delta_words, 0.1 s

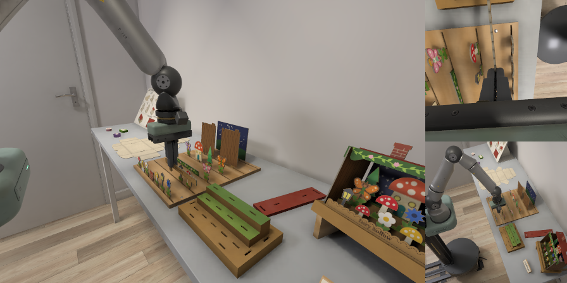R -118 229 522, -1 100 0, -80 0 -60, 1. Base. Camera 315, 0 30 95, 100 1 0

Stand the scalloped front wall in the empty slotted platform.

R right 24 down 3 near 45 tipaway 0 close 1 B500500500
